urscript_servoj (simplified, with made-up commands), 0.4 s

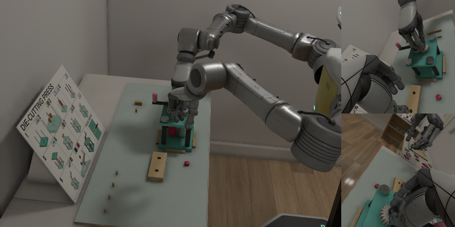R joints 90 50 -71 107 104 -52 -6, 609 13 164, -1 5 -100, 17 98 4, 8, tips 16 37 135, 26 64 136, 7 60 135, -11 47 60. L joints 90 83 -70 119 106 -56 7, 597 237 230, 0 -1 -100, -63 78 0, 30, tips 15 -28 134, 26 -73 135, 7 -74 135, -11 -44 71. Torso joints 586. Base. Camera 562 1414 958, 6 -86 -51, -99 -10 5
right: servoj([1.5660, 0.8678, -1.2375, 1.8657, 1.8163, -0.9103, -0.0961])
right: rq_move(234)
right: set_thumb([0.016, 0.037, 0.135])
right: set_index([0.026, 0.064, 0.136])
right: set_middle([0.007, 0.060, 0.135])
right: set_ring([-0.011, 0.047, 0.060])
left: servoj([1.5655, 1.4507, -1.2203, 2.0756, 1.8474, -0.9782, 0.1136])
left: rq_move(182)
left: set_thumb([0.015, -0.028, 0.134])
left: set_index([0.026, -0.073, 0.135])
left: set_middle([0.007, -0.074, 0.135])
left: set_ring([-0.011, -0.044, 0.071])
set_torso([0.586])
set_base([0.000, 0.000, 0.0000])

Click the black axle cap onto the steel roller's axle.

right: servoj([1.5576, 0.8656, -1.2426, 1.8700, 1.8024, -0.8997, -0.0936])
right: rq_move(255)
right: set_thumb([0.015, 0.051, 0.131])
right: set_index([0.024, 0.055, 0.132])
right: set_middle([0.007, 0.056, 0.134])
set_base([0.000, 0.000, -0.0004])
